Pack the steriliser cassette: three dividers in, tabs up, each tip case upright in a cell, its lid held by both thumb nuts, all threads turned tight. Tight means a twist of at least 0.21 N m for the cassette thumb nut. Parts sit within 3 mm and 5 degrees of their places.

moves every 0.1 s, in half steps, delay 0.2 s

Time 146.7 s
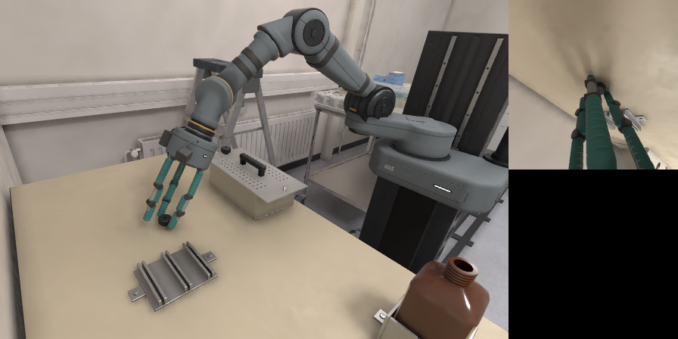C527 R453596374463587466565550558037e526499417

hold
hold
hold
R500500500500500500506
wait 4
R507476500500496500500
R519454503500490500500
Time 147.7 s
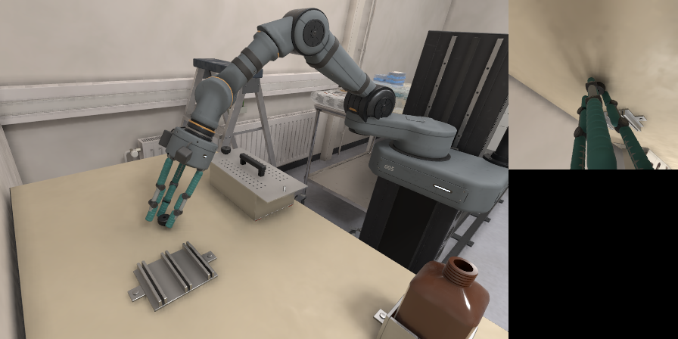C527 R453596374463587466565550558036e526499417

R549442509500482500500
R579442515500476500500
R599444518498472499500
R608452519499472497500
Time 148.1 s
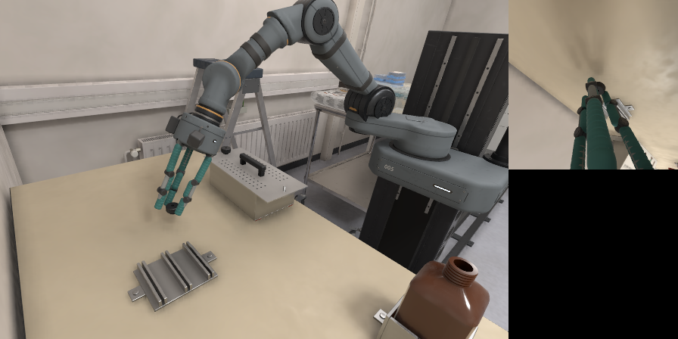C527 R463585376466586462557551565036e534490423

R610460519501472496500
R613464518501472496500
R615466519499472497500
R615470519499472497500
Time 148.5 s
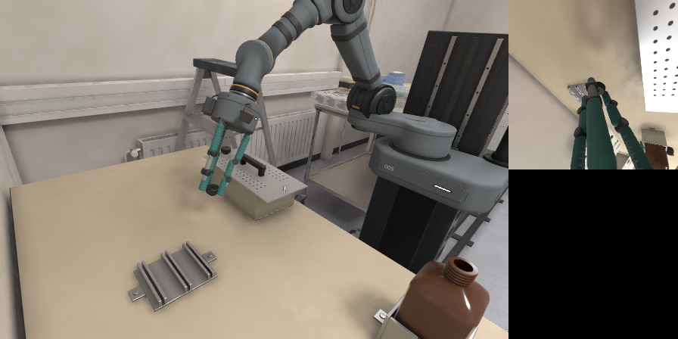C527 R487575380475586456543551575036e551479432

R613478518499470497500
R609484518499470497500
R593494516501474496500
R573504513502476497500
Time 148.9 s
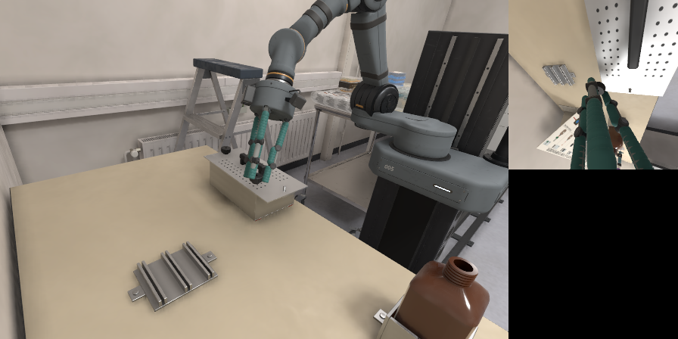C527 R513569385485586451524551583036e566472441

R549512509501482498500
R528514505499488497500
R513510502499492497500
R503506499
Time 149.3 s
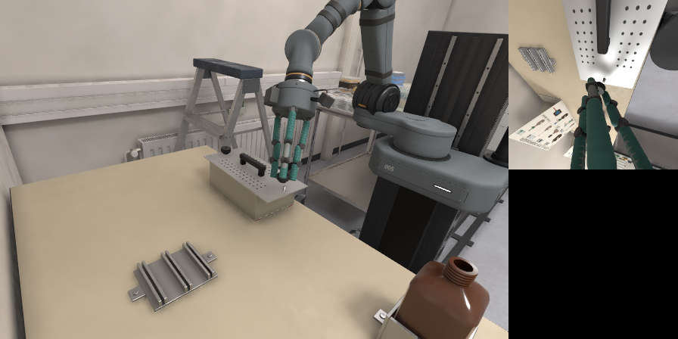C527 R522571387491586450515551585036e571471444

R500502500
hold
hold
hold
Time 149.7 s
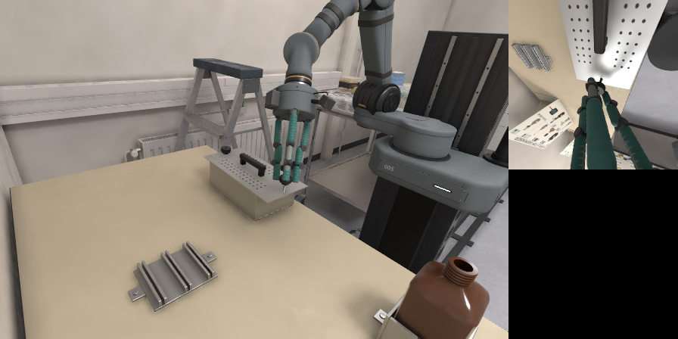C527 R523572387493586450514550585036e570472443

R500502500
R498504499502500501500
R498508499
R500510500502502501500
R500510500
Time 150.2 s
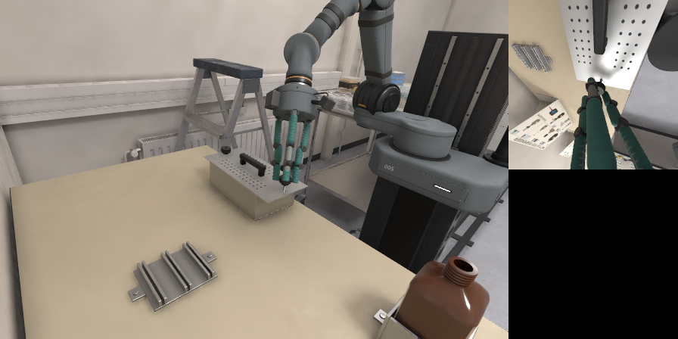C527 R523573387492587451514550586036e569472443

R500510500500500500500
R500512500
R500512500
hold
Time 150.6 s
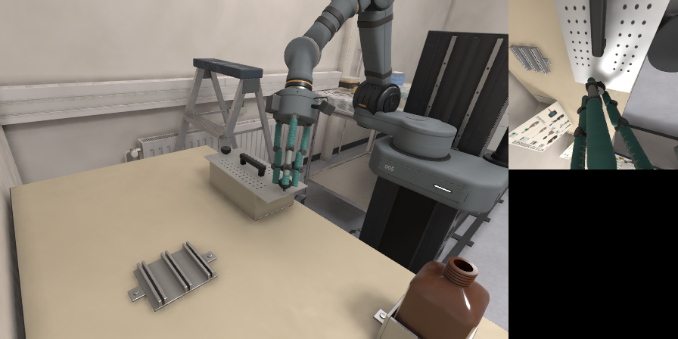C527 R523575387492587451514550586036e568472442

hold
hold
R499502502500500500510
R500498500
R500482500
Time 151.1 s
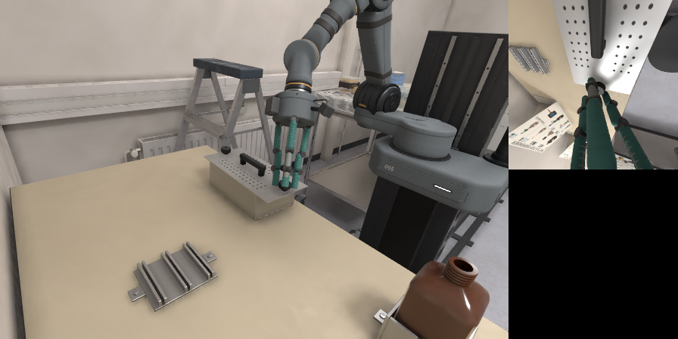C527 R523576387492587451514550586037e568473442

R500466500502496504500
R499470497506470516500
R500486493512440529460
R498496489514422536460
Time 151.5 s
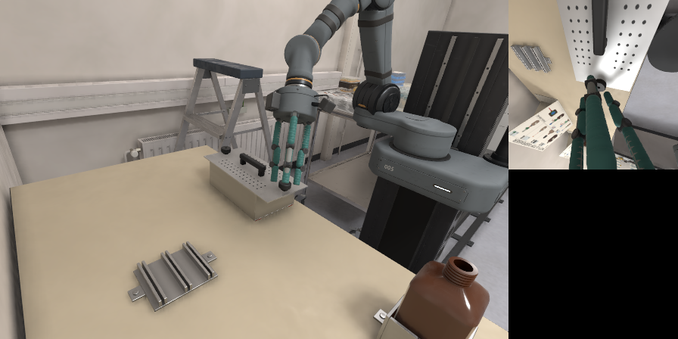C527 R523571387492587452504549587046e571471443

R498500489515416539460
R499504490517414540462
R498506492515420539500
R498506492509450526500
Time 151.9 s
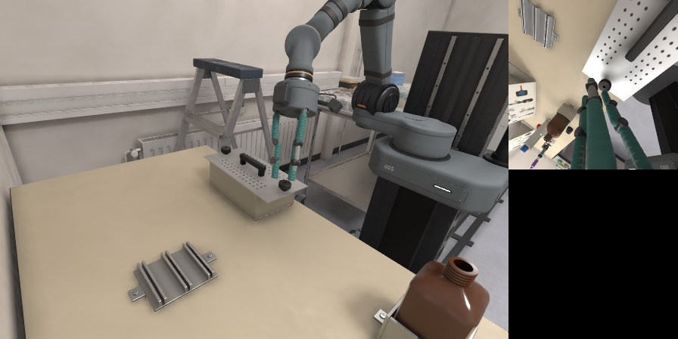C527 R523571385494590457440531574021e569471440

R499508494
R499512497500498500500
R499512497
R498512499
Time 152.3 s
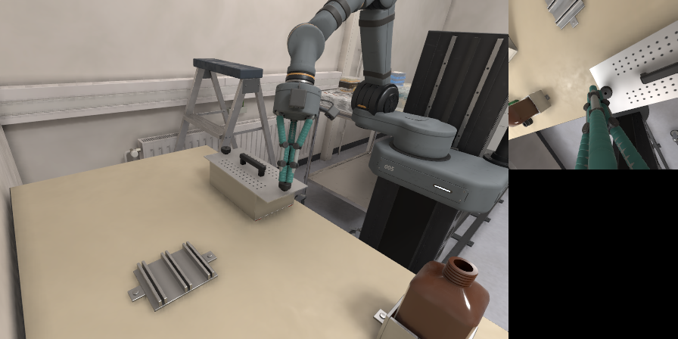C527 R522573383493591460422520559002e568472439

R500510500
hold
hold
R492508509e497508505
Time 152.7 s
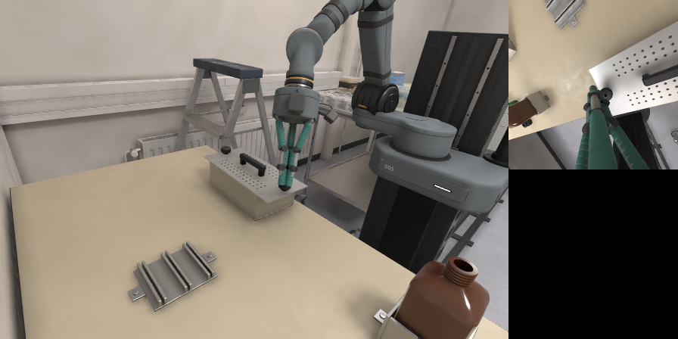C527 R522573383493591459422521559002e568472438

R483508518e492514509
R489508527e497508512
R503508531e507498514
R519508522
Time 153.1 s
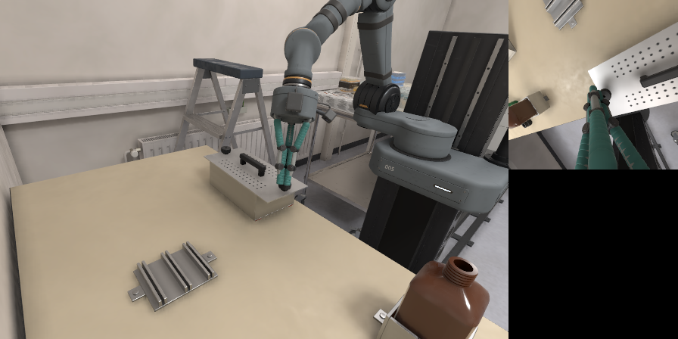C527 R520573385494591459422521559002e567474440

R528508509
R528508490
R520508477
R503508471
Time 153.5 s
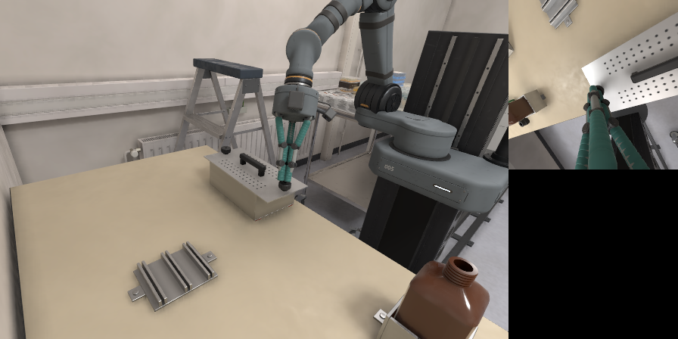C527 R524573388492591459422520559002e571472442

R486508474
R475508488
R471508504
R479508520
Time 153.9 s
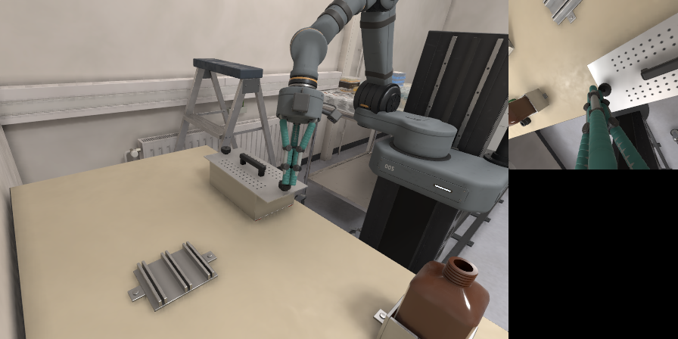C527 R523574383494591460422521559002e568473439

R493508529
R510508528
R524508518
R529508500
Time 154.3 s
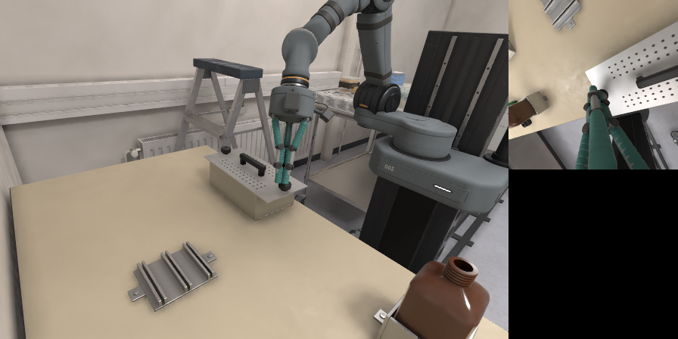C527 R521574387493591459422521559002e568473441

R527508485
R513508473
R496508471
R480508479
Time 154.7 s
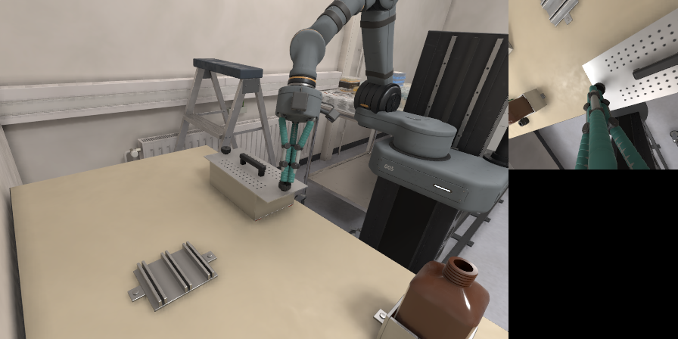C527 R525574386492591460422520559002e571472440

R470508494
R474508514
R485508526
R502508530
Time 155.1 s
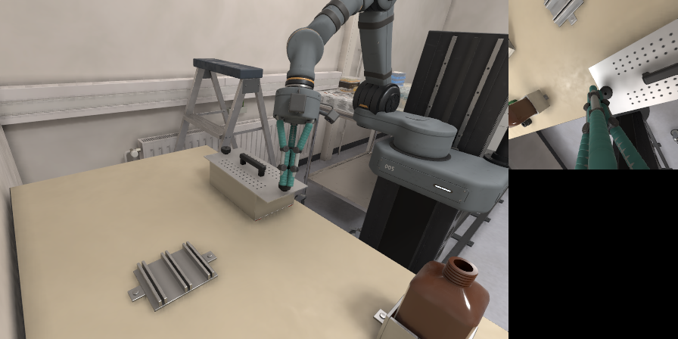C527 R521574383494591459422521559002e567473439

R518508524
R528508509
R531508494
R520508477
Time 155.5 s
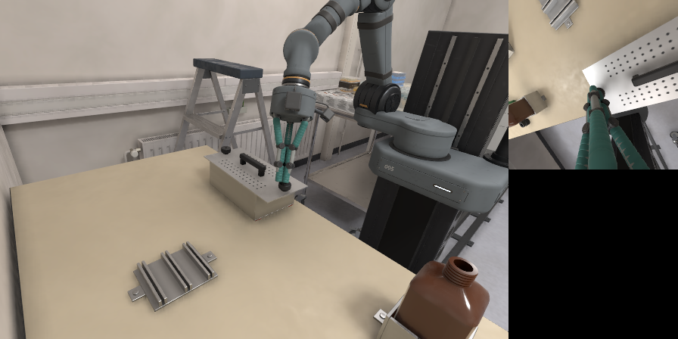C527 R523574388492591459422520559002e570472442

R506508470
R486508474
R474508485
R471508504
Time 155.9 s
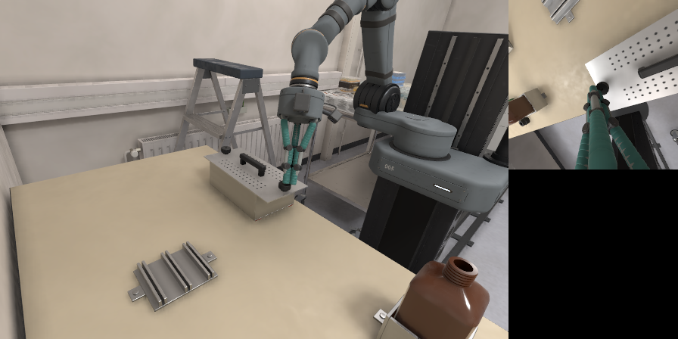C527 R524574384494591460422521559002e569472439

R478508519
R493508529
R509508530
R524508518
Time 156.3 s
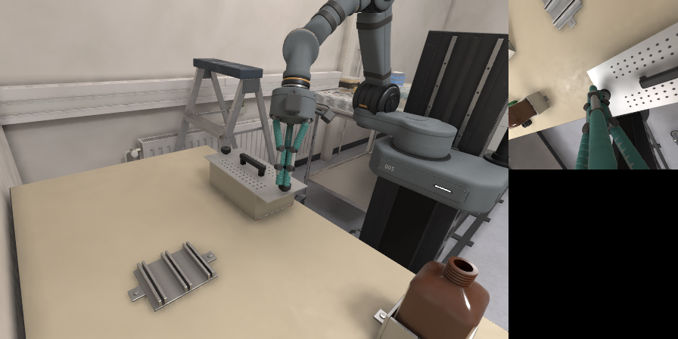C527 R520574386493591459422521559002e567473440

R531508501
R527508485
R516508472
R496508471
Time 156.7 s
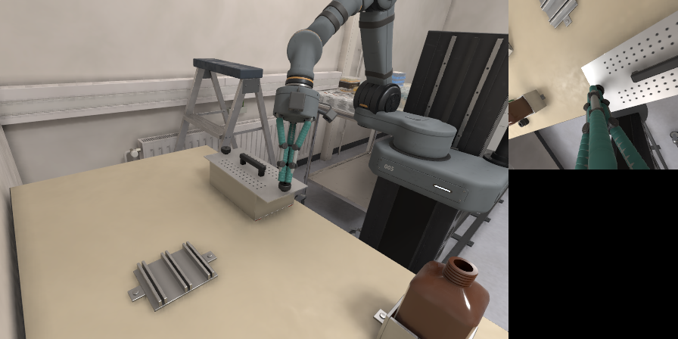C527 R525574387492591459422520559002e571472441

R480508479
R472508495
R472508510
R483508525
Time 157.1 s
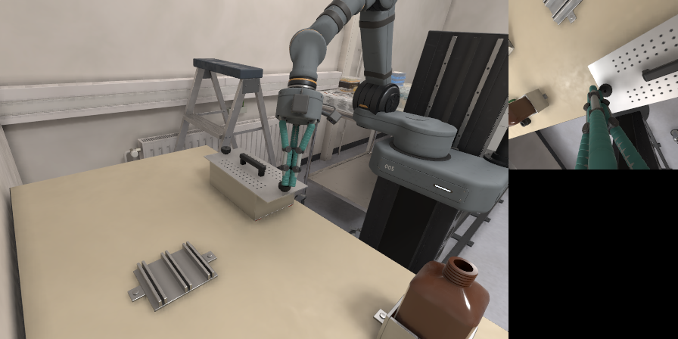C527 R523574383494591460422521559002e567473438

R499508531
R517508526
R528508512
R529508493
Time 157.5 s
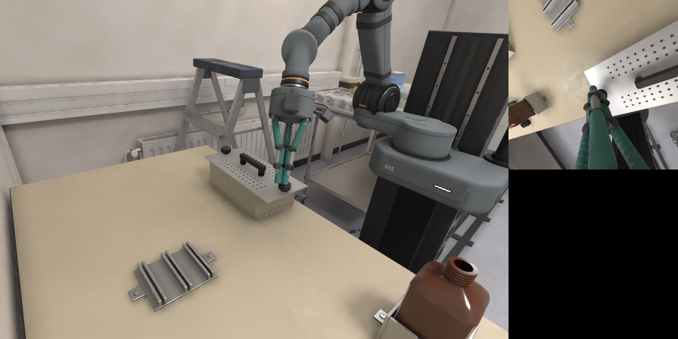C527 R521574387493591459422521559002e568473441

R522508478
R506508470
R490508472
R476508486
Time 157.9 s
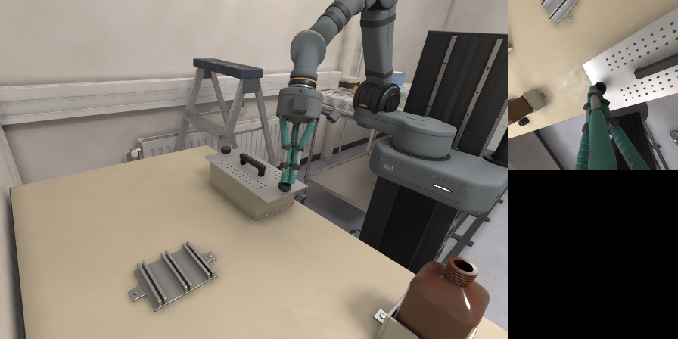C527 R525574386493591460422520559002e570472440

R470508502
R476506518
R490508529
R508508527
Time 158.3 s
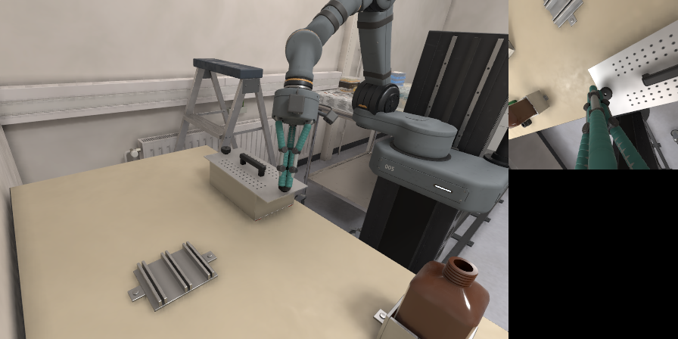C527 R521574384494591459422521559002e566473439

R522506522
R520498513
R510488507
R502488501
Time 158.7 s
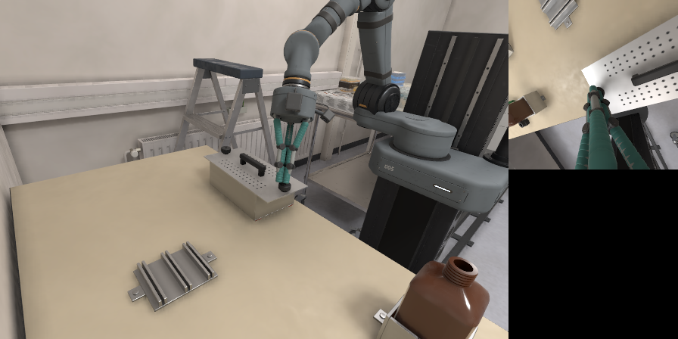C527 R523574388493591459422520559002e570472442

hold
hold
hold
R500500500513464513537
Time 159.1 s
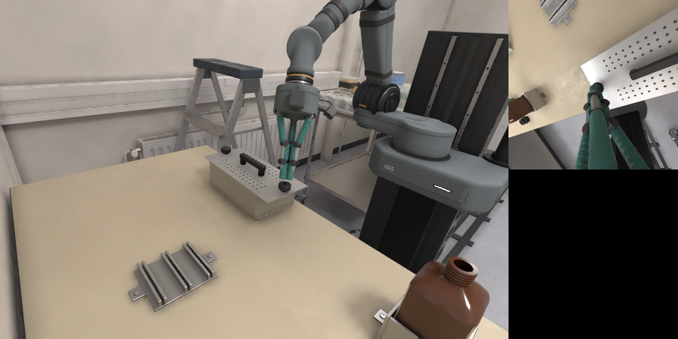C527 R523573389494591459422521559002e570472442

R500502500524426526500
R499504497527410528500
R498506499527408525500e486510474
R498504499527408521500
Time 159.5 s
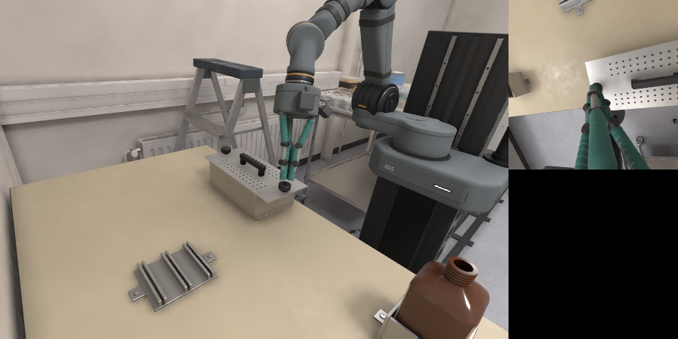C527 R523573389496595470402502521013e569472438

R500504500525408517500
R499504497524408514500
R498504499525406509500
R498502499524406504500
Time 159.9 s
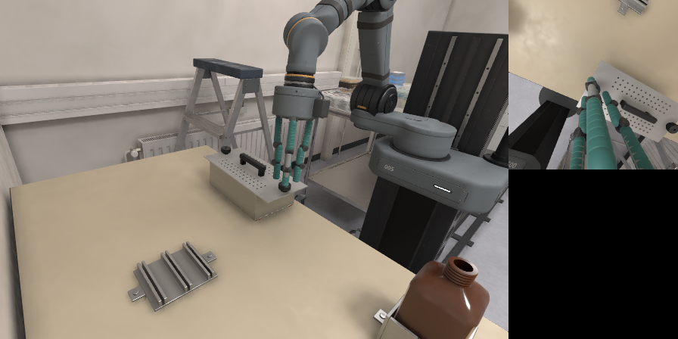C527 R523574389498599486413491452039e565473431

R501504498521412502500
R500512500512444501500
R500518500504480501500
R500520500
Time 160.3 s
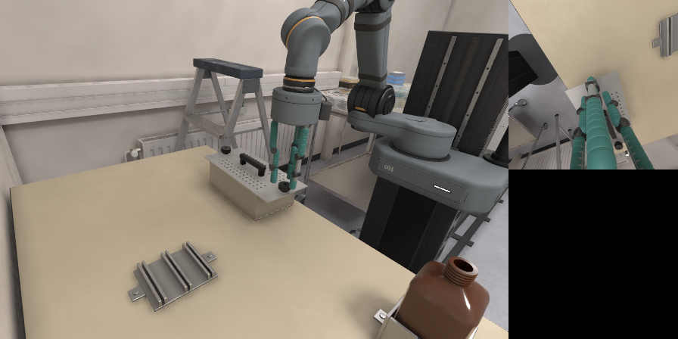C527 R523575388500600499456500410039e562475424

R501518498500502500461
R500510500
hold
hold
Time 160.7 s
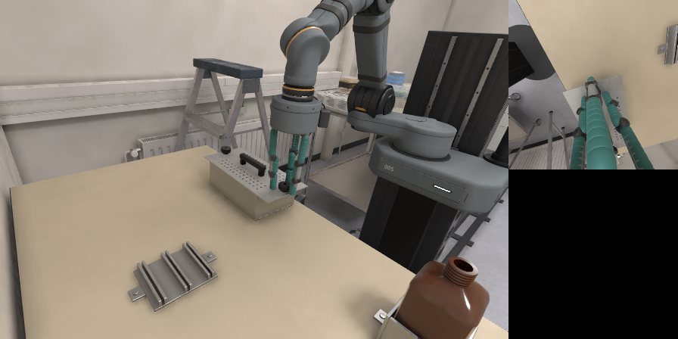C527 R523579388500600500456500410032e560476423

hold
hold
R500500500500508500500
R500500500500546500500
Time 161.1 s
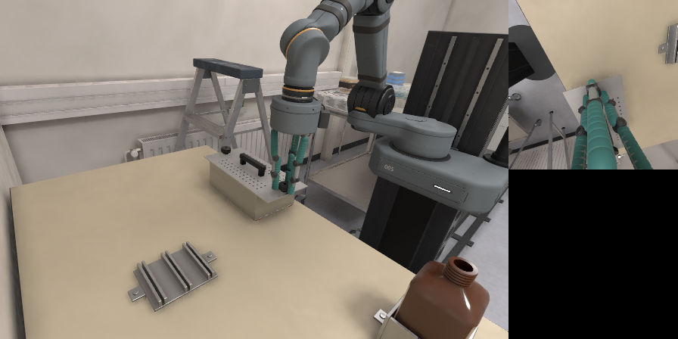C527 R523579389500600500456500410028e560476423

R500500500500586500500
R500500500500606500500e501506503
R500500500500608500500
R500500500500610500500
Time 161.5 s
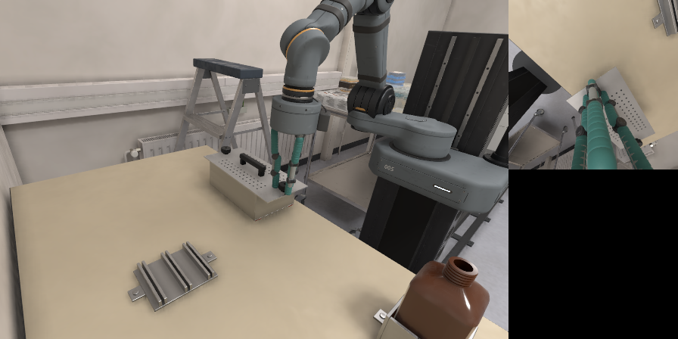C527 R523579389500600500416500445028e561476423

R500500500500604500500
R500500500500578500500
R500500500500552500500
R500500500500540500500
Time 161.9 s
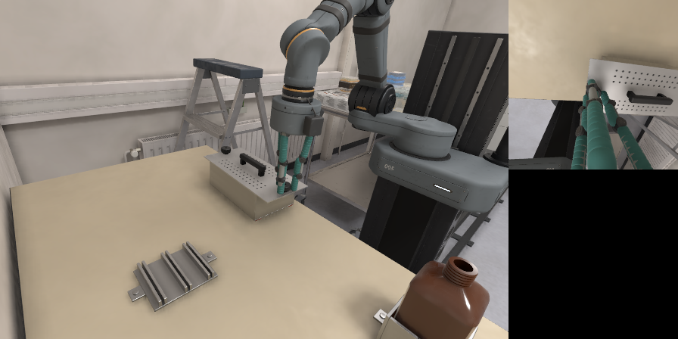C527 R523579389500600500401500515028e560476423

R500500500500536500500
R500500500500536500500
R500500500500542500500
R500500500500566500500
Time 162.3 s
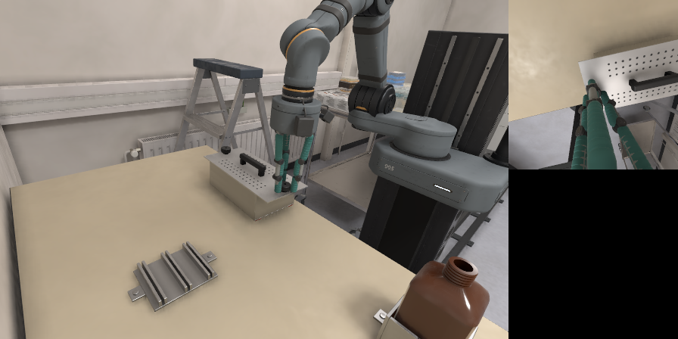C527 R523579389500600500411500546028e560476423

R500500500500494500500
hold
hold
hold
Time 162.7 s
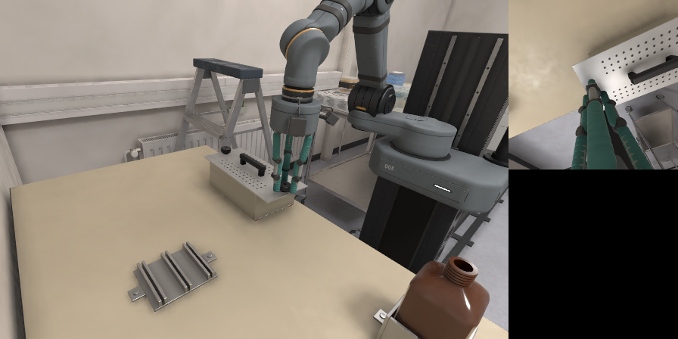C527 R523579389500600500412500548028e560476423

hold
R500500500500514500500
R500500500500528500500
R500498500500534500500
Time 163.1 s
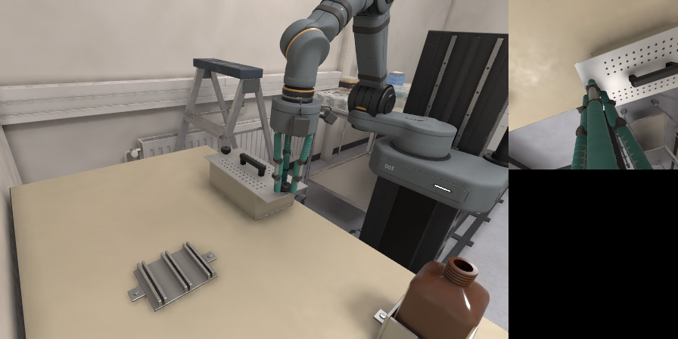C527 R523579389500600500414500550028e560476423

R500498500500536500500
R500498500500536500500
R500498500500534500500
R500498500500522500500
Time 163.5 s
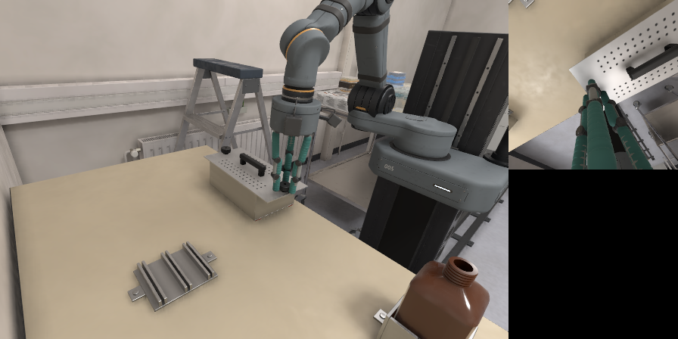C527 R523579389500600500428500570028e560476423

hold
hold
hold
hold
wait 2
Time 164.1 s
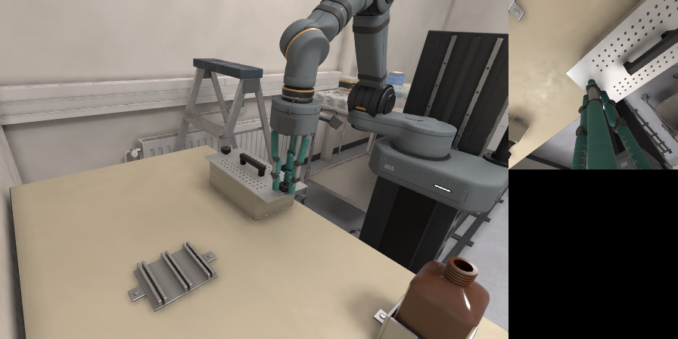C527 R523579389500600500435500576028e560476423

hold
R500496500500514500500
R500496500500526500500
R500496500500534500500
R500496500500532500500
R500496500500522500500
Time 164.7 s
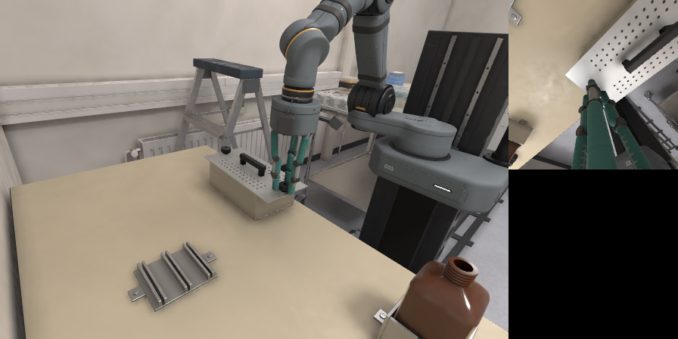C527 R523579389501600501446500584028e560476423

hold
hold
hold
hold
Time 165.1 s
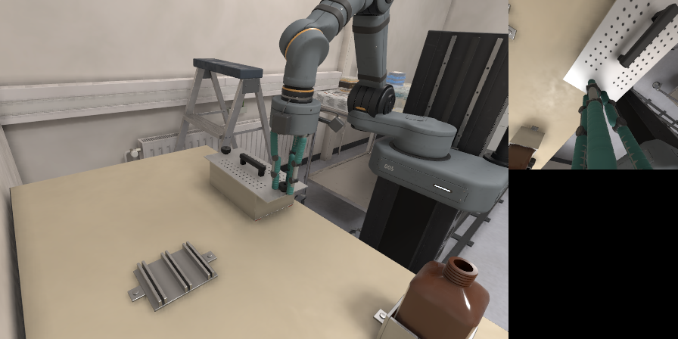C527 R523579389501600500453500588028e560476423

hold
hold
hold
R500496500500502500514
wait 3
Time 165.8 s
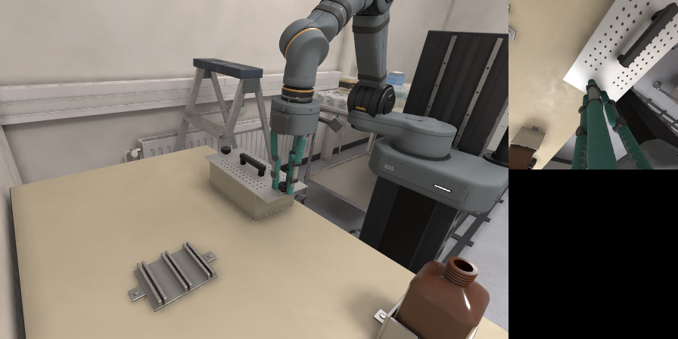C527 R523578389501600500453500588032e560476423

hold
hold
R502488501499500502500
R502466501
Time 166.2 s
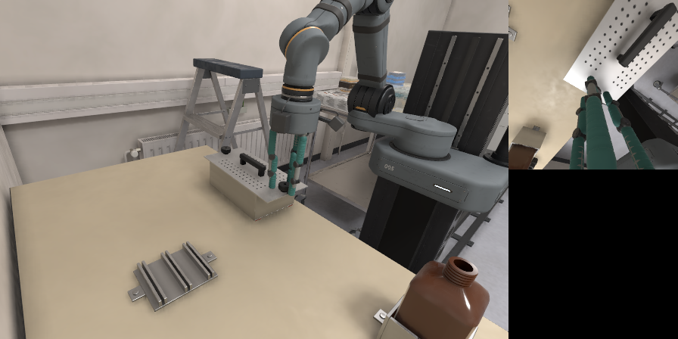C527 R523578388501600500454500589042e560476423

R511442505496492509540
R526426508493482524540
R542416513492478533540
R548414518491478535540
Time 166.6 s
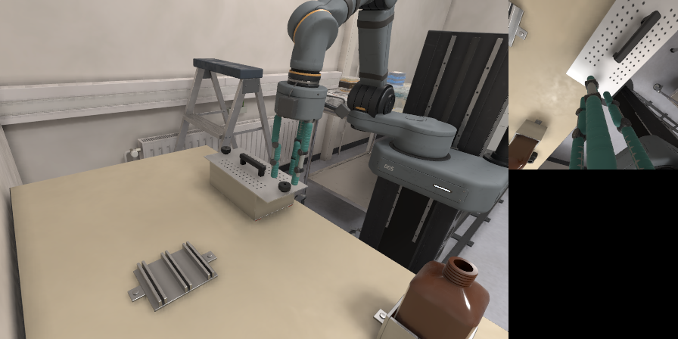C527 R525567389491600497448498585050e570470430

R544426517493478532500
R538440516495480528500
R529458510499484523500e546500560
R520480506499488519500
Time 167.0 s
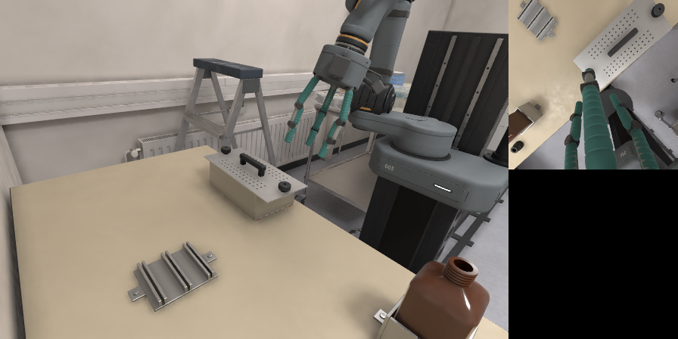C527 R536550394465593487436487576088e589467451

R512494503499492512500
hold
hold
hold
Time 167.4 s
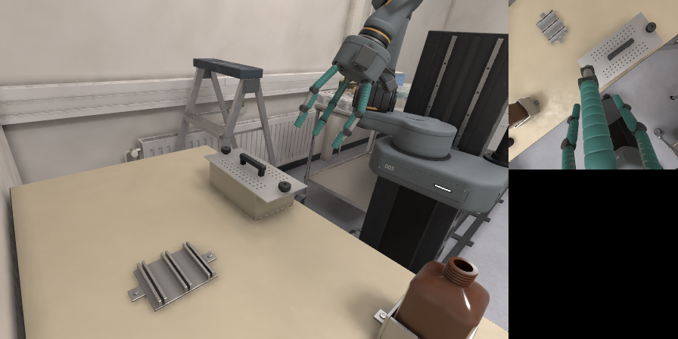C527 R538548394459590485434482572090e593467457

hold
hold
hold
R500502500
R500504500
